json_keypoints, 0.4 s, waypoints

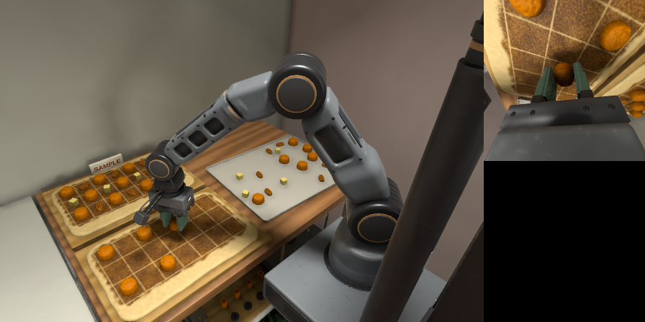R 428 270 77, -1 -1 -100, 87 50 -1, 32. Base. Camera -134 545 670, 62 -55 -56, -66 -75 1
{"arm": {"points": [429.0, 271.7, 197.4, 405.8, 257.5, 77.7, 450.7, 283.2, 77.1]}, "base": [0.0, 0.0, 0.000]}

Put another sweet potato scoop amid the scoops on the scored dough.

{"arm": {"points": [423.3, 367.4, 191.7, 400.9, 353.7, 71.9, 445.2, 379.0, 71.6]}}
